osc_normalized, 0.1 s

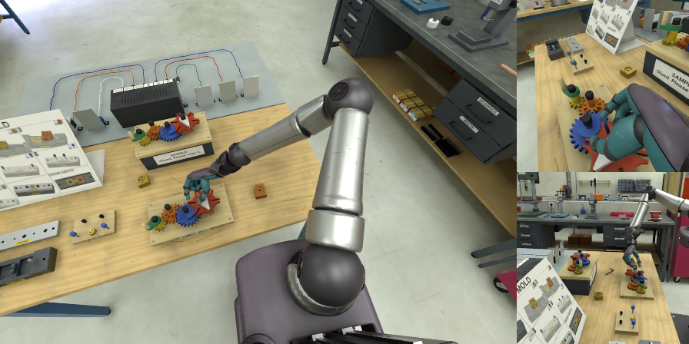R 394 302 107, -55 38 -75, 58 82 0, 18, tips 15 24 124, 15 70 125, 6 44 70, -10 40 63, -22 40 57. Base. Camera 11 142 837, 53 -9 -85, -17 -99 0

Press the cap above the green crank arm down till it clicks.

[0.013, -0.028, -0.032, 0.000, 0.000, 0.000, 0.64, 0.000, 0.000, 0.000, 0.000, 0.000, 0.000, 0.000, 0.000, 0.000, 0.000, 0.000, 0.000, -0.001, -0.001, 0.006, 0.000, 0.000, 0.000]
